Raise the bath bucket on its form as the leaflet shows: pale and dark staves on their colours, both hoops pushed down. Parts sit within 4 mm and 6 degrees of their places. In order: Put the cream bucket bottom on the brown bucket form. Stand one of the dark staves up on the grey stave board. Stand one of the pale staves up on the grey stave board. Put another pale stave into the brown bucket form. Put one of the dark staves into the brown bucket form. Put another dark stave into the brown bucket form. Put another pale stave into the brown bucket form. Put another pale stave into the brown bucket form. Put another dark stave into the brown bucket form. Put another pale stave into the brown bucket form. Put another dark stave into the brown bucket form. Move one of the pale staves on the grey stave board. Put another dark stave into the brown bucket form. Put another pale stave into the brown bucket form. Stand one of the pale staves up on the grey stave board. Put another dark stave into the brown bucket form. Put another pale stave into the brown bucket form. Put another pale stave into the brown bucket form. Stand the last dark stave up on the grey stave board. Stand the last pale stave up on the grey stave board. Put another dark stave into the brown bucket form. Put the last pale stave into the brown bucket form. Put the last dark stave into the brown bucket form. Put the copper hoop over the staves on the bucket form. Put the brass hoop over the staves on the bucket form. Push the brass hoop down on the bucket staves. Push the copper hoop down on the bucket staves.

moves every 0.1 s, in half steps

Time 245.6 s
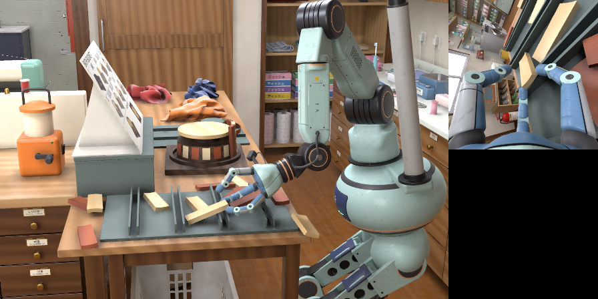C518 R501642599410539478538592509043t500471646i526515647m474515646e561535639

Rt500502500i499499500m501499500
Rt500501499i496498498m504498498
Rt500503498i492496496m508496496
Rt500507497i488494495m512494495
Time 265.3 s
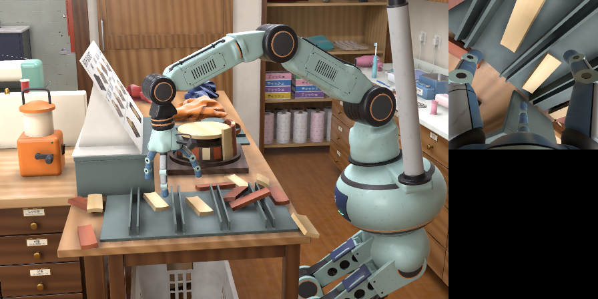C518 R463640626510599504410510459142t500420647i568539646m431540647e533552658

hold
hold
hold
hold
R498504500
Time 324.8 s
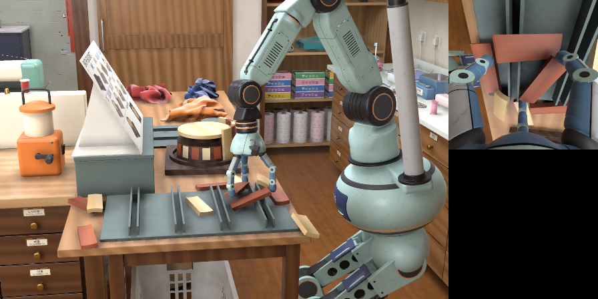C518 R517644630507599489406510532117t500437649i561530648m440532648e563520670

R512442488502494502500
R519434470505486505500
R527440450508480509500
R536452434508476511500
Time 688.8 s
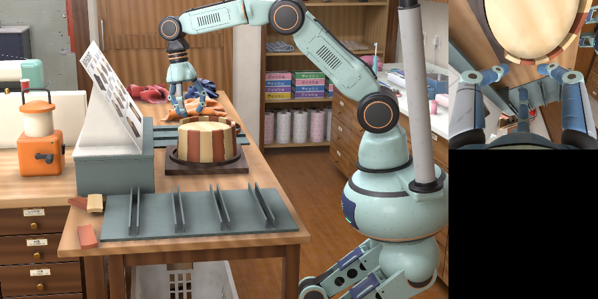C518 R471609696516598488575480436054t500465647i530518646m470518647e545535682

B494534500
B494535500
B494536500
B494536500
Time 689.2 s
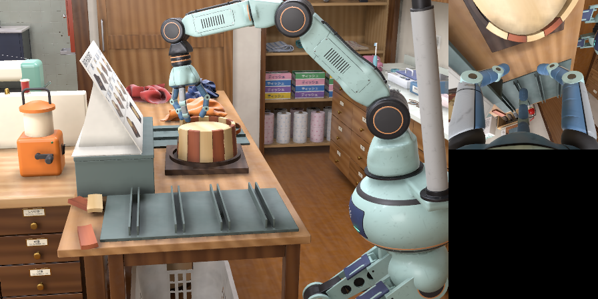C518 R475609681516598488575480436054t500465647i530518646m470518647e548535667

B494538500
B494538500
B493539500
B493539500
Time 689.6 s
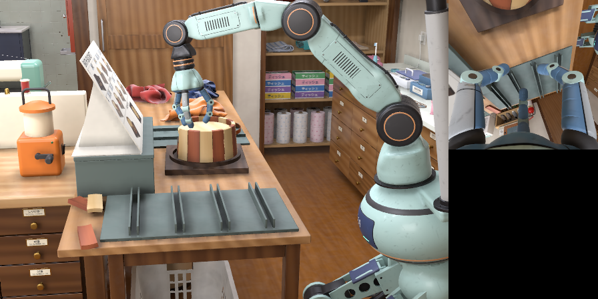C518 R478609664516598488575480436054t500465647i530518646m470518647e552535651

B493540500
B493541500
B494541500
B494541499
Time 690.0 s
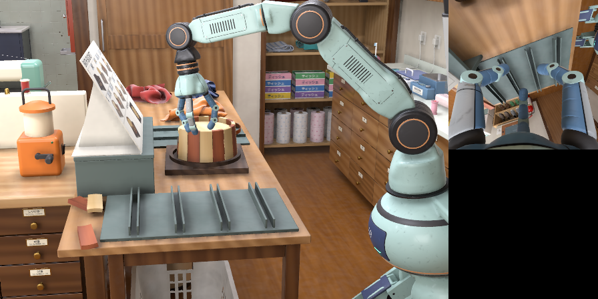C518 R481609647516598488575480436054t500465647i530518646m470518647e555535633

B493541499
B493541500
B493540500
B493540500
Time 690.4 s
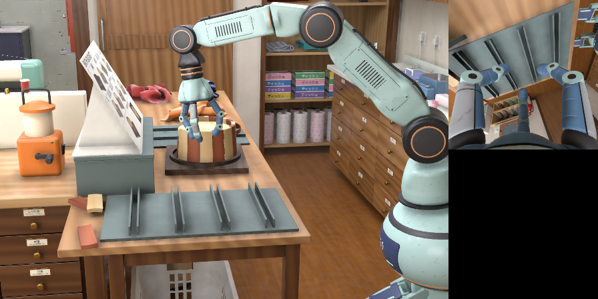C518 R485609629516598488574480436054t500465647i530518646m470518647e559535616

B493541500
B493540500
B494540500
B494539500
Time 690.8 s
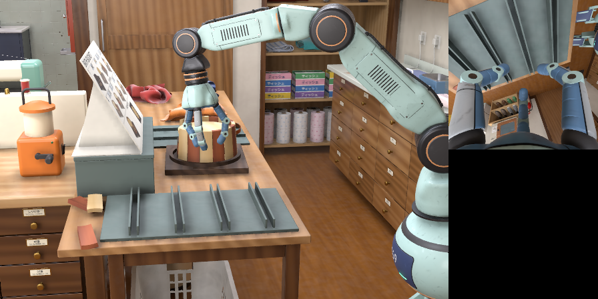C518 R489609612516598488574480436054t500465647i530518646m470518647e562535598

B494539500
B493539500
B493538500
B494537500
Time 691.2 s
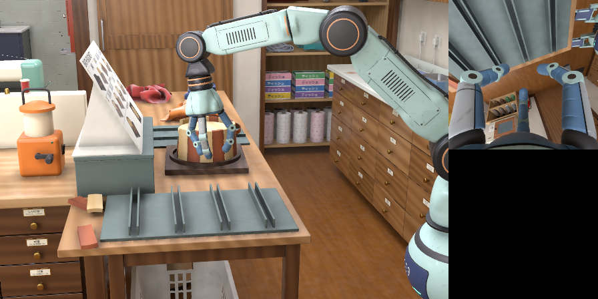C518 R492609595516598488574480436054t500465647i530518646m470518647e566535581

B494536500
B494535499
B494534499
B495534500
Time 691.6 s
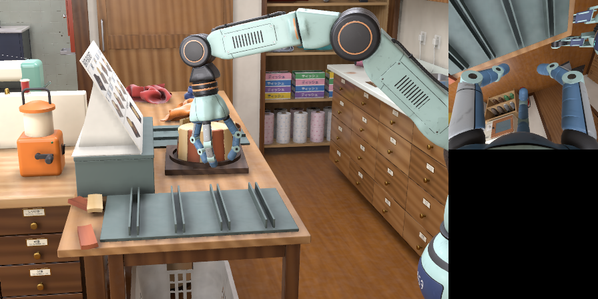C518 R495609580516598488574480436054t500465647i530518646m470518647e569535566

B495533500
B495531500
B495530500
B495528500
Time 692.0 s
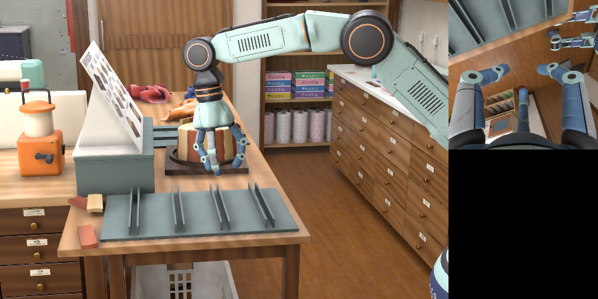C518 R498609566516598488574480436054t500465647i530518646m470518647e571535552

B495527500
B496526500
B496525500
B496524500
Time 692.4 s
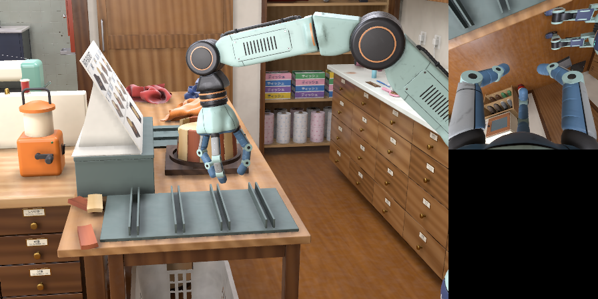C518 R500609553516598488574480436054t500465647i530518646m470518647e574535539

B496522500
B497520500
B497518500
B497516500
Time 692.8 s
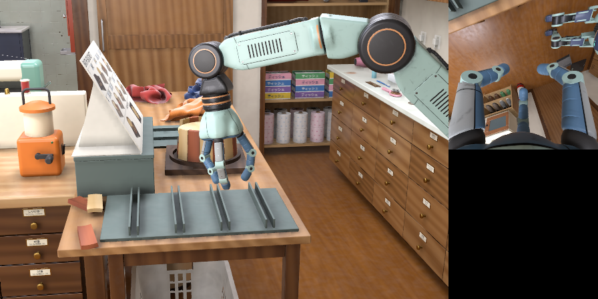C518 R502609546516598488574480436054t500465647i530518646m470518647e576535532

B498515500
B498514500
B498512500
B498510500
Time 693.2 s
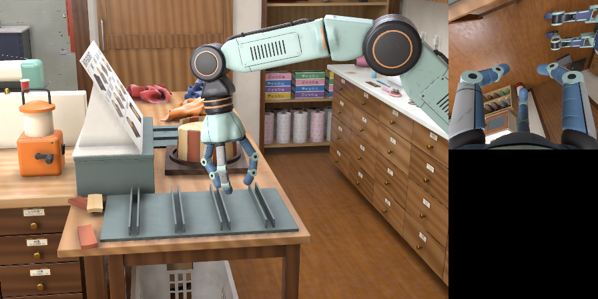C518 R503609540516598488574480436054t500465647i530518646m470518647e577535526

B499508500
B499506500
B499504500
hold
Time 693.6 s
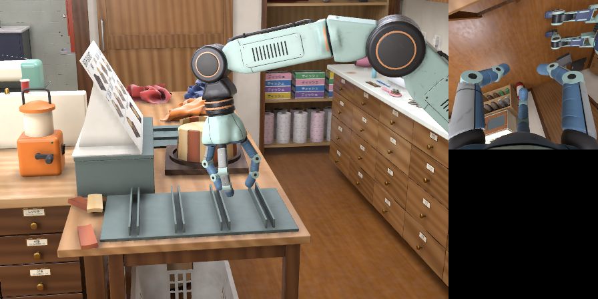C518 R504609537516598488574480436054t500465647i530518646m470518647e577535523

B501501500
B505501500
B512501499
B520500499
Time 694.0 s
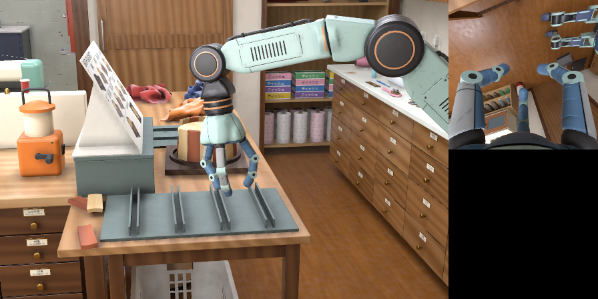C518 R502609537516598488574480436054t500465647i530518646m470518647e575535523

B527500500
B535501500
B541501499
B547501499
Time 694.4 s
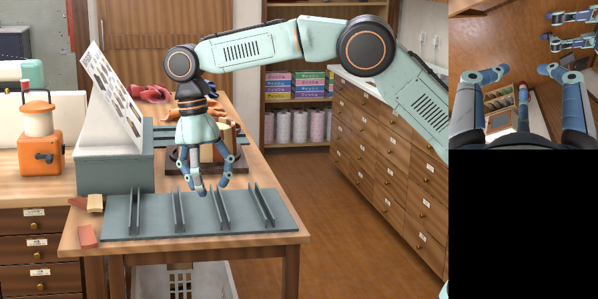C518 R487609536516598488574480436054t500465647i530518646m470518647e561535523

B553501499
B558501499
B562501499
B566501499
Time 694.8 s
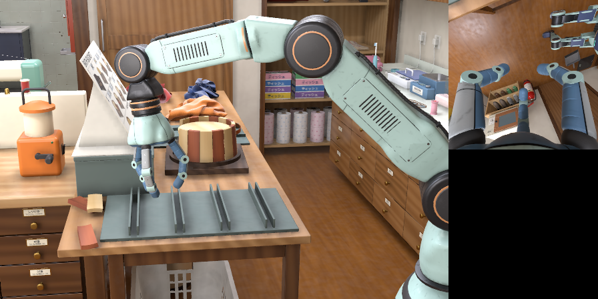C518 R463609536516598488574480436054t500465647i530518646m470518647e536535522

B569501499
B570502498
B572502498
B571501499
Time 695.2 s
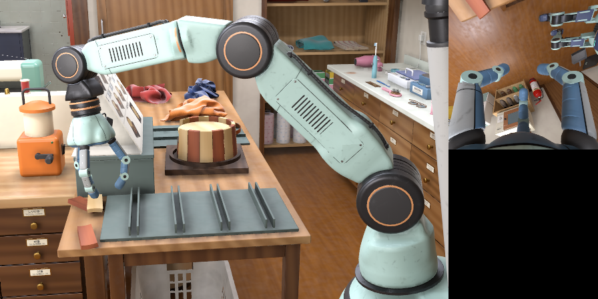C518 R432609535516598488574480435054t500465647i530518646m470518647e506535520

B572501499
B570501499
B568502499
B564502499
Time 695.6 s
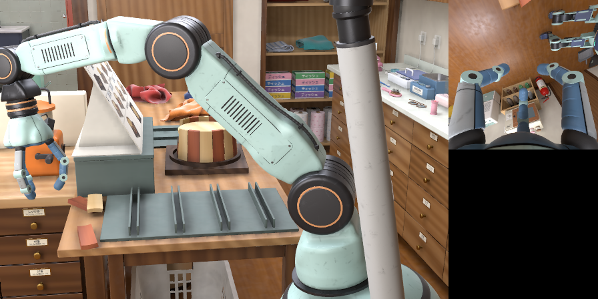C518 R402609534516598488573480435054t500465647i530518646m470518647e475535519

B562501499
B557501499
B553501499
B546501499
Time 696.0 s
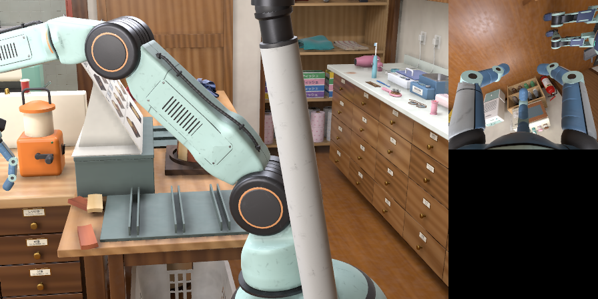C518 R376609533516598488573480435054t500465647i530518646m470518647e450535519

B540501499
B533501499
B526500499
B519500500
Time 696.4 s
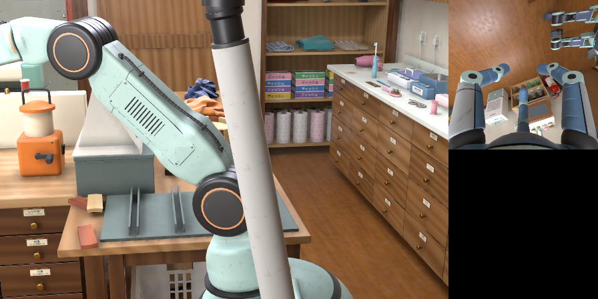C518 R362609533516598488573480435054t500465647i530518646m470518647e435535518

B512500500
hold
hold
hold
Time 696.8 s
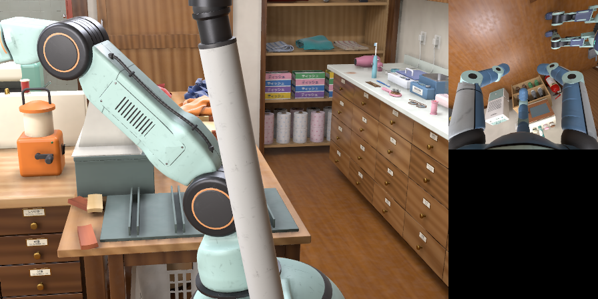C518 R359609533516598488573480435054t500465647i530518646m470518647e432535518

hold
hold
R505504505500516500500t500493500i506503500m494503500
R514508509500536502500t500481500i517509500m484509500
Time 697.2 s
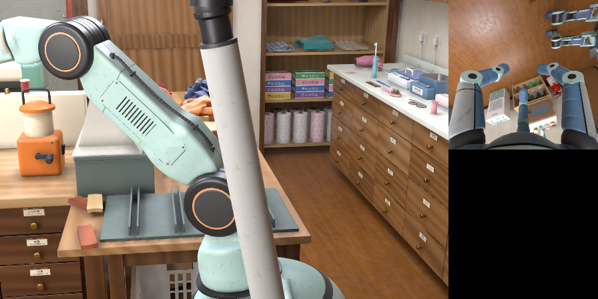C518 R359609533515598487570480431057t500464647i531518646m469518647e433535518

R521510514503554504500t500471500i526515500m474514500
R525514515504566501500t500465500i532518500m468518500
R526514517502572502500t500476500m476514499
R526516517502574502500t500486499i514508499
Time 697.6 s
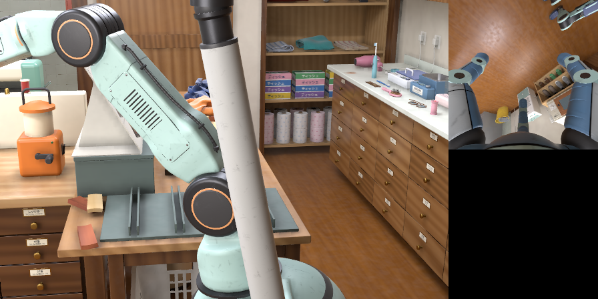C518 R364612537507599484532483407132t500426647i564537647m436537648e440529519

R526516519504574501500t500494499m495503499
R526514519506574501500
R526514517504574499500
R526516517504572499500
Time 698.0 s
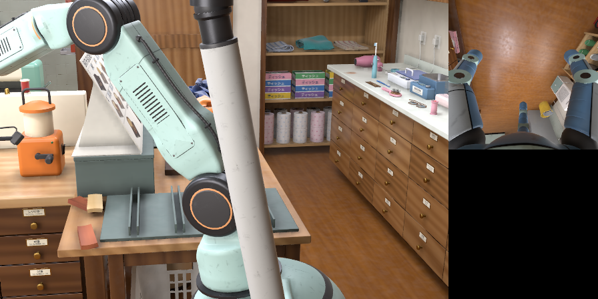C518 R369616541498599486477486404142t500420646i569540647m431540647e447524518

R526516517504572499500
R525514515504572497500t500501500
R526516517504572497500
R526516517504574497500
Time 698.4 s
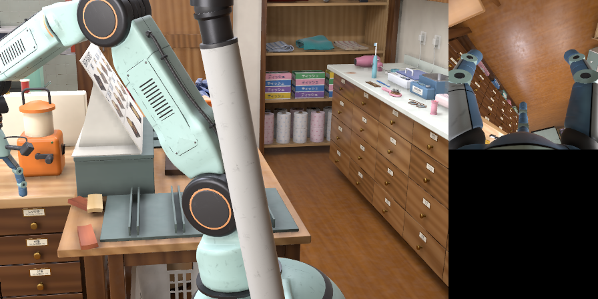C518 R375619545493599492430489430142t500420646i569540647m431540647e452521517

R526516517504574497500
R524514518503574495500
R524516518501574496500
R524516518501574496500
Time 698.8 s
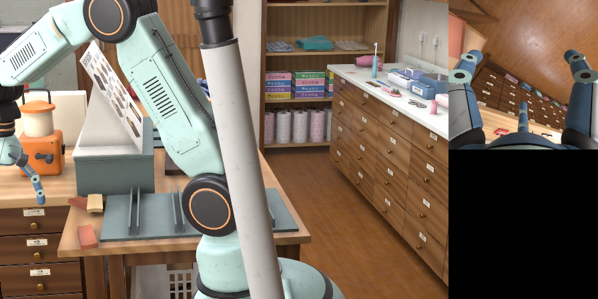C518 R381623548493600497403493478142t500421646i569540647m431540647e454519516

R526516517499572496500
R526516517499574496500
R526516517499574496500
R524516518499574496500
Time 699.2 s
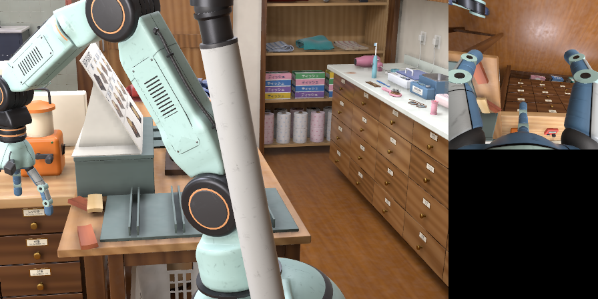C518 R386626552496600500406496533142t500421646i569540647m431540647e455519517

R524516518497572496500
R524516518497572496500
R524516518497574496500
R526516517497574496500
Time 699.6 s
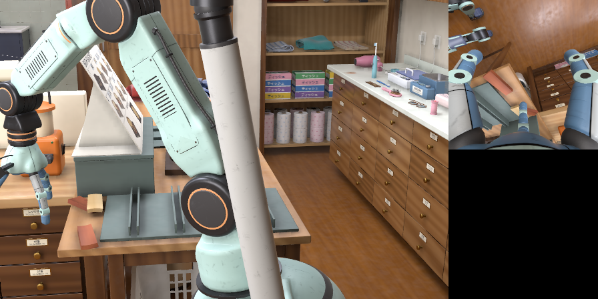C518 R391630556499600500437499577142t500421646i569540647m431540647e455519519

R526516517495572497500
R524516520495572497500
R524516520496574499500
R526516517496574501500
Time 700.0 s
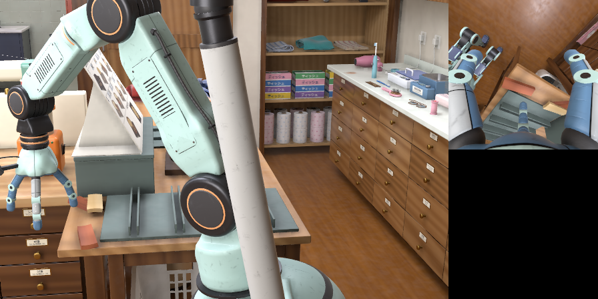C518 R397633560500600497487503599142t500421646i569540647m431540647e455519521

R526514517496572501500
R526514519496572499500
R526516519496574501500
R526516519496574503500
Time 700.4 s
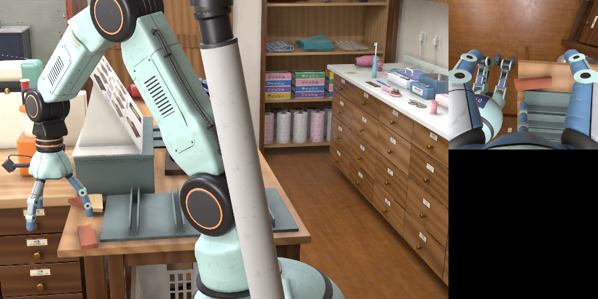C518 R403637564497600495541506591142t500421646i569540647m431540647e456519523

R526516517496574503500
R526516517496574503500
R526516517496572503500
R523516516498566502500
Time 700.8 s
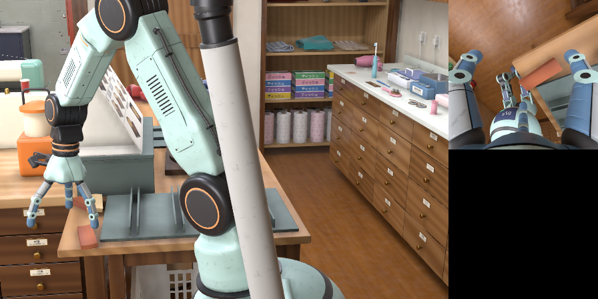C518 R408640568492600495583509555142t500421646i569540647m431540647e458519525

R516514511498548502500
R509512506500528502500
R505510503500512500500
R502506502
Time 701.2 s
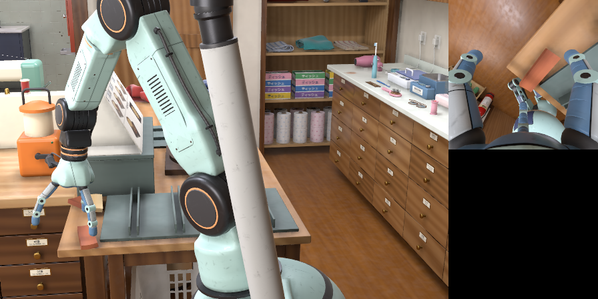C518 R411643570490599496594511533142t500421646i569540647m431540647e458519526

R500502500500500500500
hold
hold
hold
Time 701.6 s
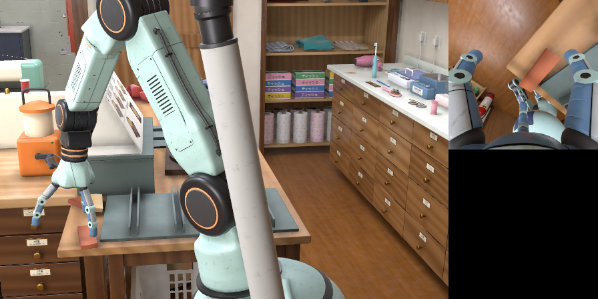C518 R411643570490599496594511532142t500421646i569540647m431540647e458519526

R500504500
R498508502
R498510502
R498510502
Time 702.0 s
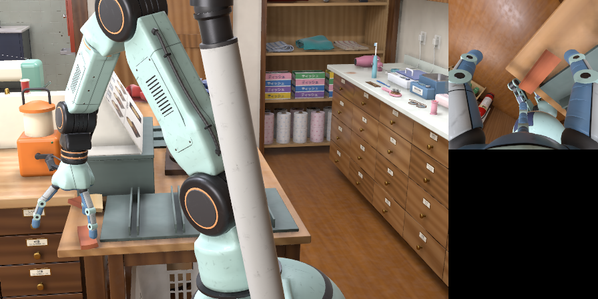C518 R410645570490599496594511533142t500421646i569540647m431540647e457520526

R498512500
R498512500
R498512500
R498510500500502500500
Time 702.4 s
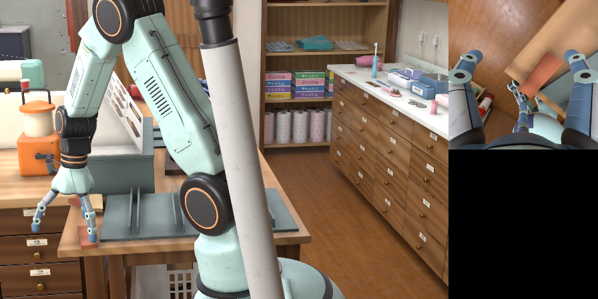C518 R410647570490599496594511532142t500421646i569540647m431540647e456521528

R498510500
R500512500
R500512500
R500510500
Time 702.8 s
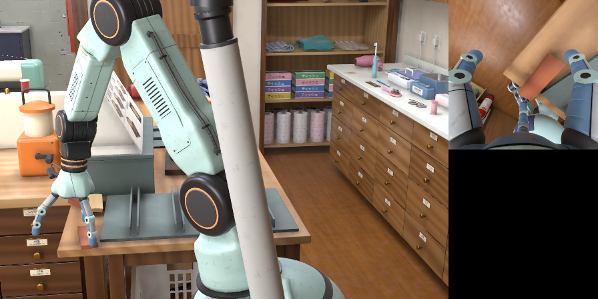C518 R410650570490599497594511532142t500421646i569540647m431540647e454522529

R500508500
R500508500
R500508500
R500506500
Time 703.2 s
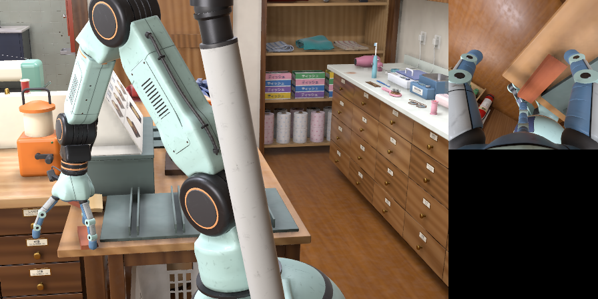C518 R410651570490599497594511532142t500421646i569540647m431540647e453522530

R500506500
R500506500
R500506500
R500506500
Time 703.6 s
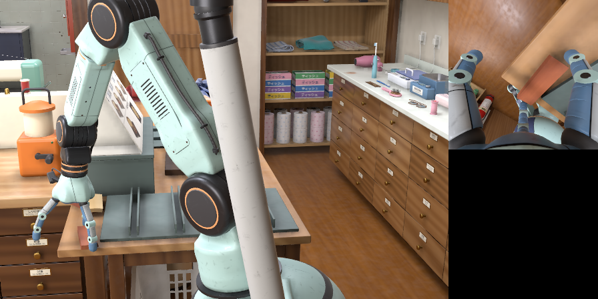C518 R410653570490599497594511532142t500421646i569540647m431540647e453523530

R500506500
R500506500
R500506500
R500500500
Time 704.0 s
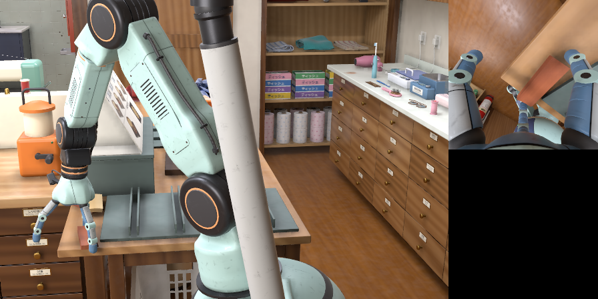C518 R410653570490599497594510532142t500421646i570540646m431540647e452523530

hold
Ri499500500
hold
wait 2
R502498500
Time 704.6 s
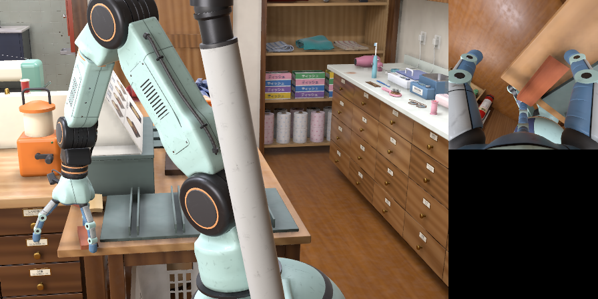C518 R410653570490599497594510532142t500421646i569540646m431540647e452523530

Rt500506501i494496501m505497500
Rt500513500i489494500m510494500
Ri490494500m510494500
Rt500508500i492495500m508495500
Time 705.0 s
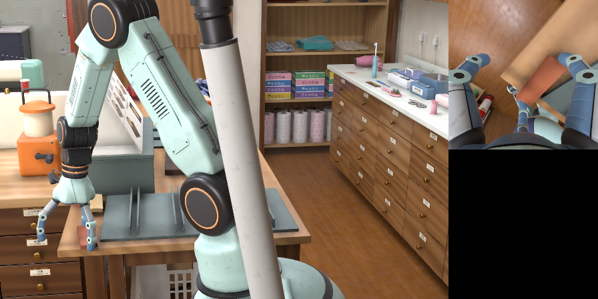C518 R410653570490599497594511532123t500433646i561534646m438534647e453523530

Rt500495501i498499501m502500501
Rt500497501i493497502m507498502
Rt500502502i487495503m512495503
Rt500507502i486494503m514493503
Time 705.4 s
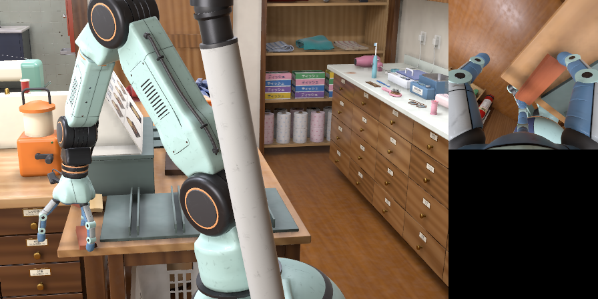C518 R410653570490599497594510532121t500432648i561533647m439532648e453523530

Ri486494502m513494502
hold
Rt500501500m513497501
Ri486496502
hold
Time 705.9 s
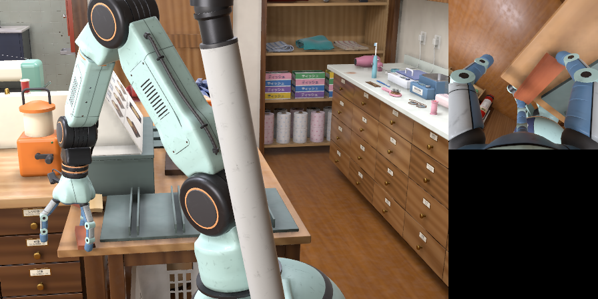C518 R410653570490599497594510532117t500437649i561531647m440530648e453523530

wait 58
R498494502
R499484504
R498472513
R496462523
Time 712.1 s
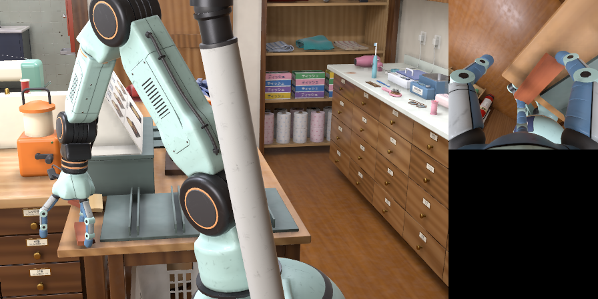C518 R410650571490599497594511532116t500437649i561530647m439530648e454522529

R496460540
R494464554
R493464558
R492456554500498500500
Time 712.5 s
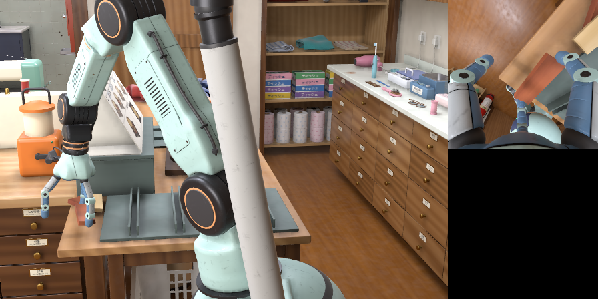C518 R409641582490599496594511532116t500437649i561530647m439530648e456522532

R499444535502490500500
R507440515504480497500
R516458509507464497500
R522486510509448496500
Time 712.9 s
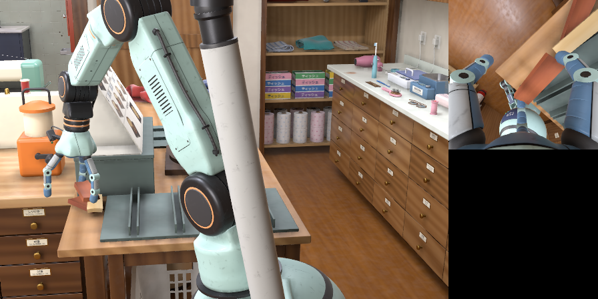C518 R410630587491600498588509547116t500437649i561530647m439530648e459520530

R527500511509440496500
R526504509509438494500
R526502509509438494500
R526502509507438493500
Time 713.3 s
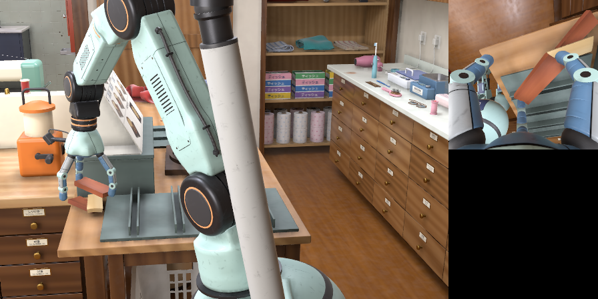C518 R416630589495600501558502581116t500437649i561530647m439530648e460519530

R529502511507436493500
R526502509507436493500
R526500509507436493500
R526500509504438491500
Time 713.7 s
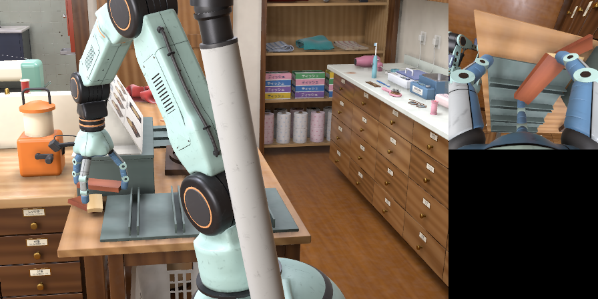C518 R422631592499600505513496599116t500437649i561530647m439530648e462518529

R526502509504438491500
R526502507504438491500
R526500507502436491500
R526500507502438489500
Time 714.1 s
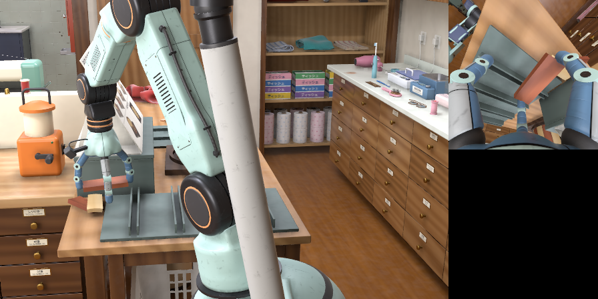C518 R428631593502600507466494594116t500437649i561530647m439530648e463517528

R526500507502438489500
R526500507502436489500
R526500507502436487500
R525500505502438487500
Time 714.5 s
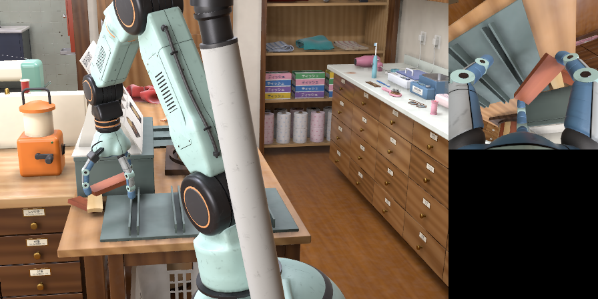C518 R433631595506599510426497568116t500437649i561530647m439530648e464517528

R525500505500438488500
R525500505499436486500
R526500507499436486500
R525500505497436486500
